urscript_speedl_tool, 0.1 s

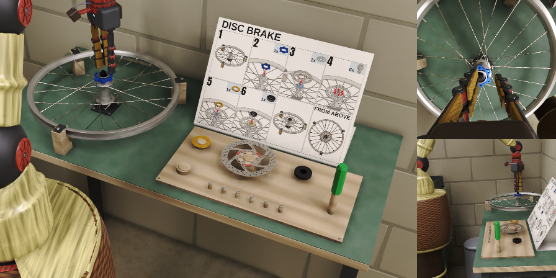R -239 823 1324, 0 100 1, 61 1 -79, 33. Base. Camera 969, 3 63 78, 100 -4 0

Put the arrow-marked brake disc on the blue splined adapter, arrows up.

speedl(in_tool([0.076, 0.253, 0.003, 0.02, 0.01, -0.34]), a=5)
rq_move(114)
set_base([0.000, 0.000, 0.00])
